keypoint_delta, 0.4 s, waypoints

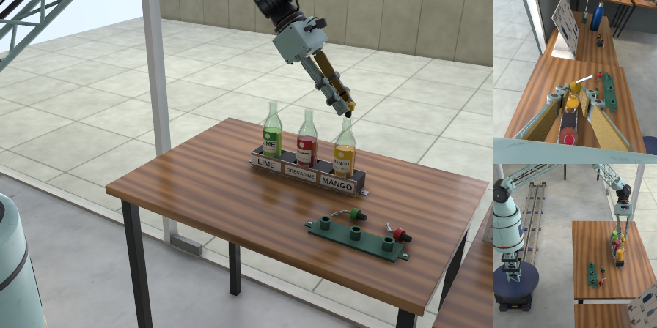R 251 497 1316, 55 74 -39, -56 -2 -83, 28. Base. Camera 747, 0 46 89, 100 1 0

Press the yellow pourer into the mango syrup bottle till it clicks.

R500522500496498493506498506
